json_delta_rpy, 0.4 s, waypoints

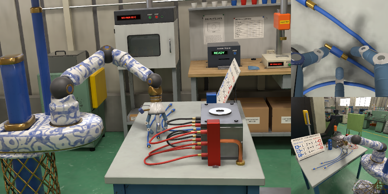R 503 31 870, 1 -18 -98, -9 98 -18, 48, tips 0 -32 146, 28 16 147, -28 16 147. Base. Camera 535 -1761 1525, -4 97 -26, 100 3 -6

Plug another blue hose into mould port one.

{"arm": {"position": {"x": -0.8, "y": 0.5, "z": -6.3}, "thumb": {"thumb_x": 0.0, "thumb_y": -0.1, "thumb_z": 0.0}, "index": {"index_x": -0.1, "index_y": 0.4, "index_z": -0.2}, "middle": {"middle_x": -0.7, "middle_y": 0.2, "middle_z": -0.3}}, "base": {"forward": 0.0, "left": 0.1, "turn_left": 0.0}}
